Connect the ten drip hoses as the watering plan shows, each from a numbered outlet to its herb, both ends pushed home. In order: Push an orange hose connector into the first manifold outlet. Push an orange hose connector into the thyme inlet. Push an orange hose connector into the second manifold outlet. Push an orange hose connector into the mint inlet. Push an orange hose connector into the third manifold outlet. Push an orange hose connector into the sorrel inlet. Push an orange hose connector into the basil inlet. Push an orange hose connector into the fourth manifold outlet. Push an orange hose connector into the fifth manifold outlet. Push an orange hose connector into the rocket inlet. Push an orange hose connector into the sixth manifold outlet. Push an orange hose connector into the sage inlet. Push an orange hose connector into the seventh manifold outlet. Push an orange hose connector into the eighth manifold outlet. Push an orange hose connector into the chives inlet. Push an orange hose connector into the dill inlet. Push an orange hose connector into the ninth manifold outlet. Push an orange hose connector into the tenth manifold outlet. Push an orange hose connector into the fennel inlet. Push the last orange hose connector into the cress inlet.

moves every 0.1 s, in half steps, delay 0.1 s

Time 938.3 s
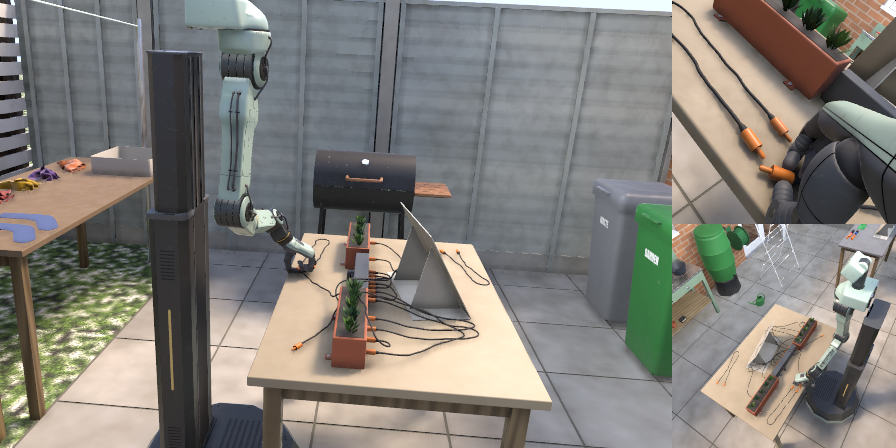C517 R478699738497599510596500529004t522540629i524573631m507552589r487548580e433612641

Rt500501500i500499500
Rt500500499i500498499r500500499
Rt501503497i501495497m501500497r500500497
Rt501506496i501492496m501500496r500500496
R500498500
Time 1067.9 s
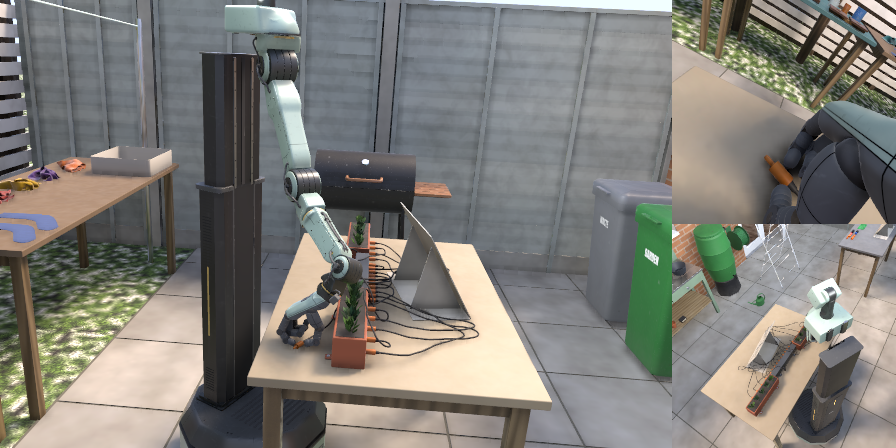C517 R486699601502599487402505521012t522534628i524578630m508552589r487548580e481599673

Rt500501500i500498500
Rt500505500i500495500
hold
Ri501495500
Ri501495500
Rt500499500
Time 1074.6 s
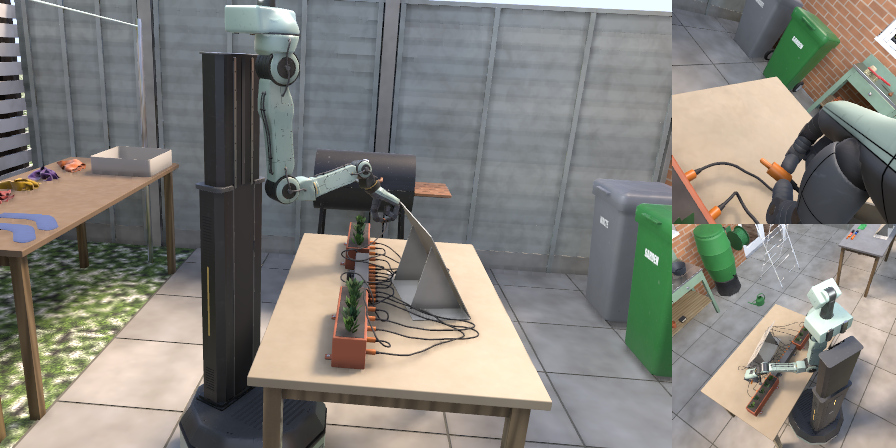C517 R561660786503600500595497530002t522541629i524569631m508554576r487552568e461614724

R505508516503486501500
R514518534503472501500
R521526550503460501500
R525532564504450502500
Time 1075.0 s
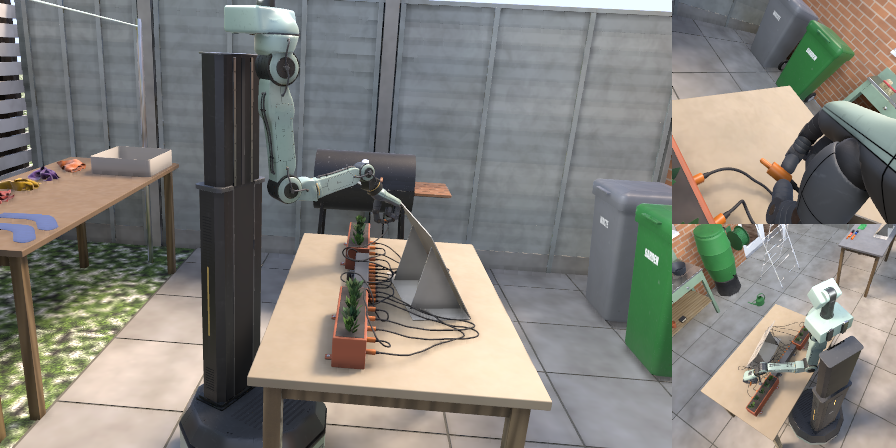C517 R563663791502600502590497543002t523541629i524569631m508554576r487552568e463614726

R524538570505444504500
R521540569505442504500
R514540564507444503500
R506542560507448503500
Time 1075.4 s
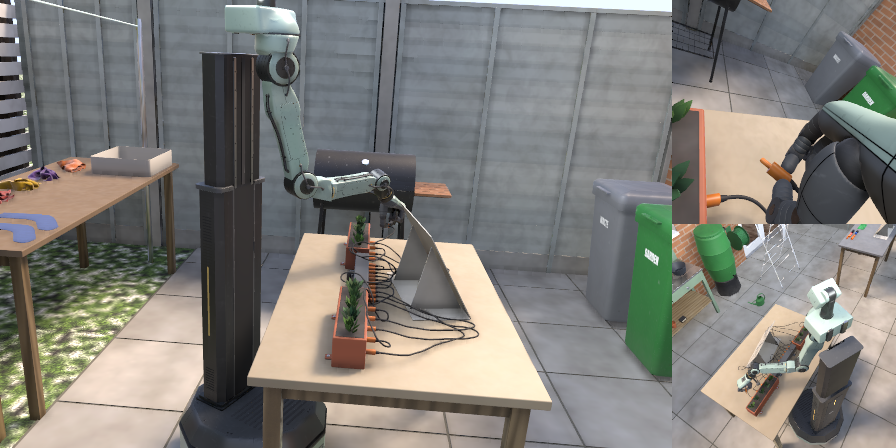C517 R568672806498600504564498576002t523541629i524569631m508554576r487552568e477611733

R502542553507452503500
R497538544505458504500
R492536537504462502500
R489534532504464502500
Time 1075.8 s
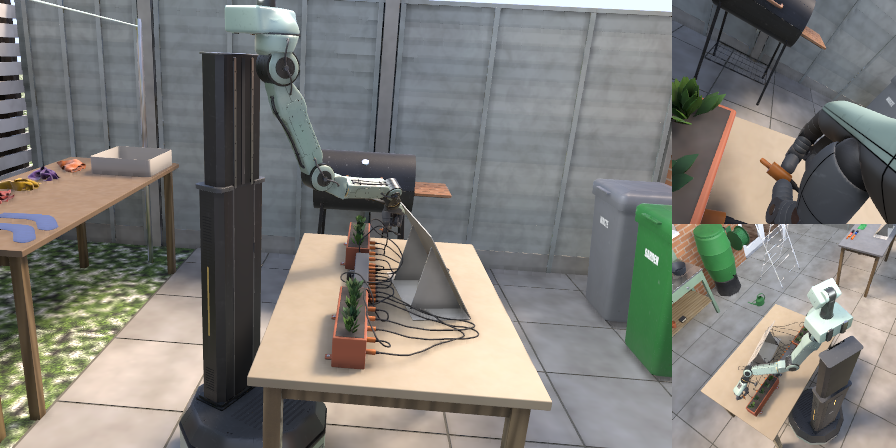C517 R568681817494600506534497594002t523541629i524569631m508554576r487552568e492605741

R488532526502466503500
R486528520501468502500
R484526517501470502500
R484522512501476502500
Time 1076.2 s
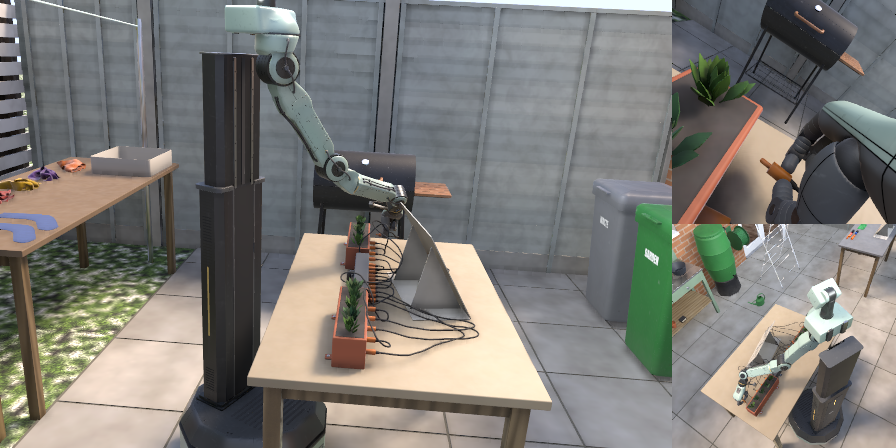C517 R565688823491599505509496600002t523541629i524569631m508554576r487552568e504598749

R489518509498480501500
R491512505498486501500
R493506504500490500500
hold
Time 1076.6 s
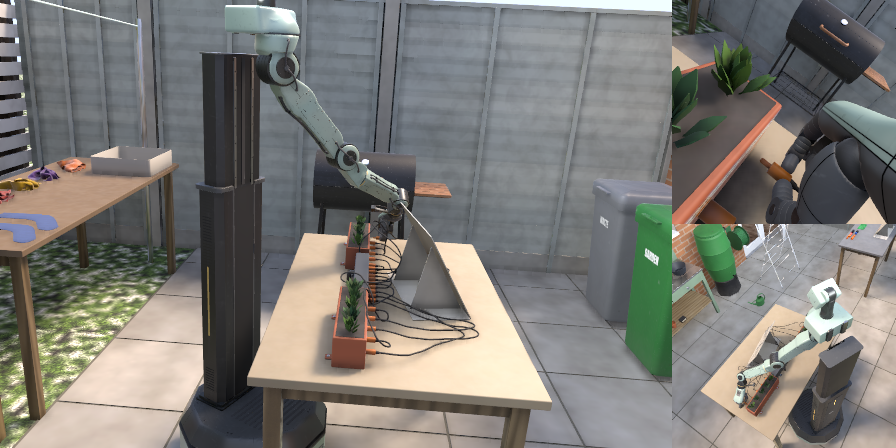C517 R562692824490599503496496600002t523541629i524569631m508554576r487552568e513589755

hold
hold
R500500500
hold
hold
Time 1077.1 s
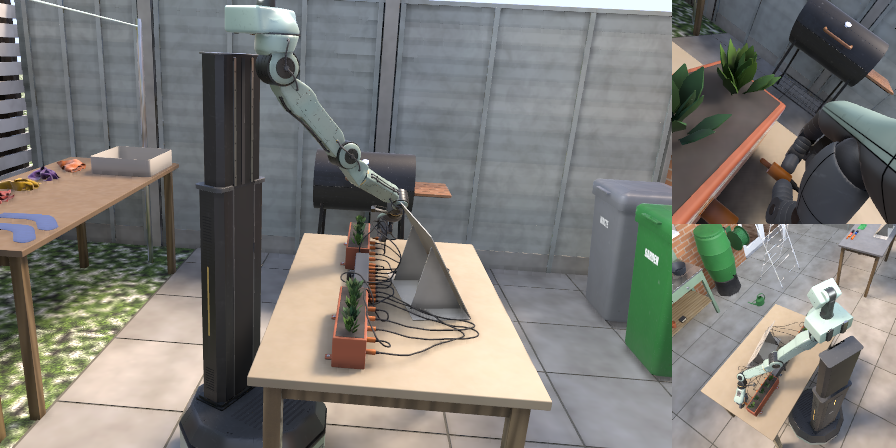C517 R562692825490599503494496600002t523541629i524569631m508554576r487552568e515587757

hold
R493498500499496503500
R486498499499494503500
R487498501
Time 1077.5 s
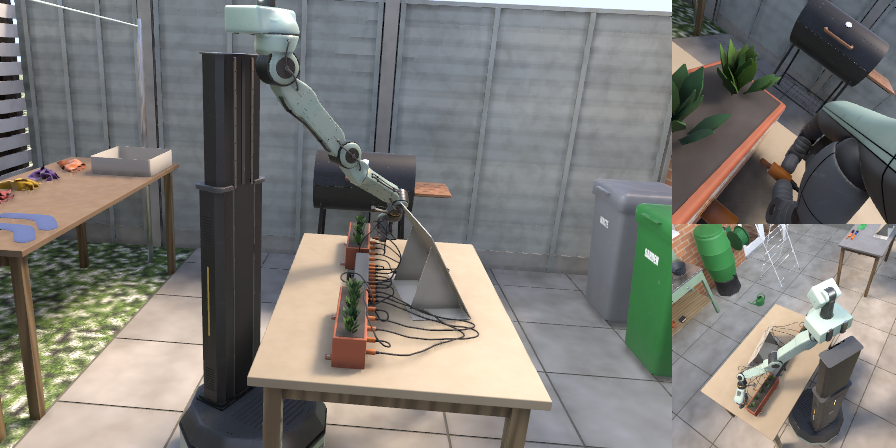C517 R561692825489599503493497600002t523541629i524569631m508554576r487552568e516586757

R486500499
R488498500
R490500499
hold
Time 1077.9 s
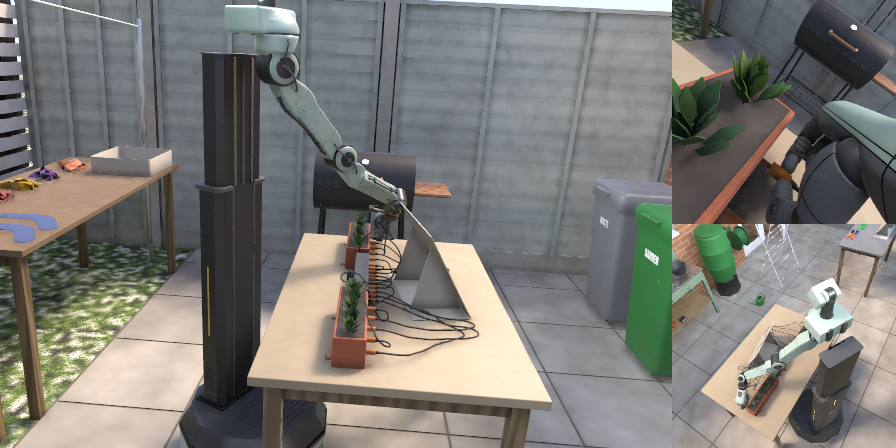C517 R558692825489599502492497600002t523541629i524569631m508554576r487552568e511590755

hold
R498500501
hold
hold
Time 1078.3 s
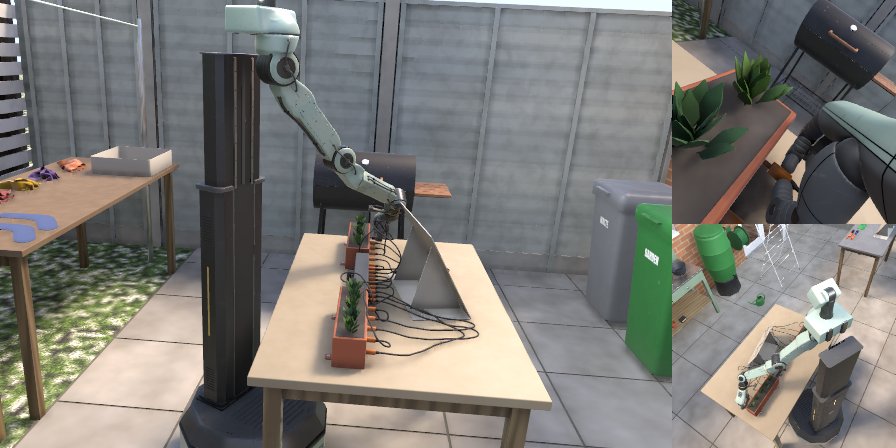C517 R558692825489599502492497600002t523541629i524569631m508554576r487552568e510591755

hold
R496502498500504500500t504515492i503486492m500500501r500499501
R493502500500508500500t504522488i504480487
R490500499500508500500t505523487i505479486
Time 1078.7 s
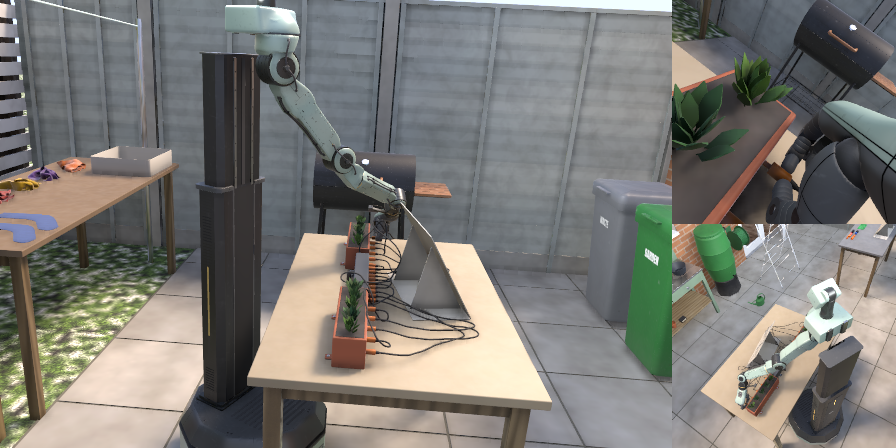C517 R558692825488599503493497600001t523541629i524569631m508554576r487552568e510592754

R487502498500508500500t504523487i504478486m500500499r500501499
R485502498500508500500
R480502498500508500500
R481502500500508500500
